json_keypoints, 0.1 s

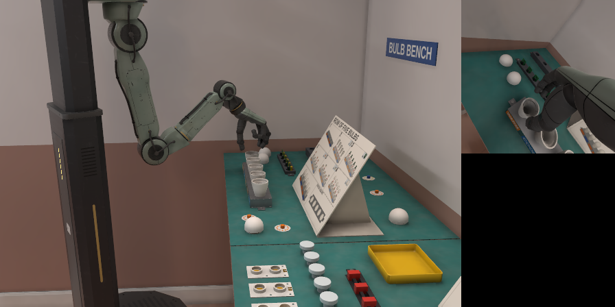R 542 -51 116, 0 0 -100, 100 -10 0, 65, tips 19 14 149, 31 97 150, 8 98 150, -14 49 79. Base. Camera -460 -1529 593, 50 82 -28, 85 -53 -2
{"arm": {"points": [541.7, -50.6, 236.2, 499.8, -46.7, 116.1, 584.0, -54.8, 116.2], "thumb": [19.3, 14.1, 148.9], "index": [31.3, 97.4, 149.7], "middle": [7.9, 98.2, 149.8], "ring": [-13.8, 48.6, 79.4]}, "base": [0.0, 0.0, 0.000]}

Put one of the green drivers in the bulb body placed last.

{"arm": {"points": [541.9, -50.6, 236.0, 498.9, -46.7, 116.0, 585.0, -54.9, 116.1], "thumb": [19.3, 10.6, 149.4], "index": [29.3, 102.9, 151.2], "middle": [7.4, 91.7, 148.3], "ring": [-13.8, 48.6, 79.5]}}
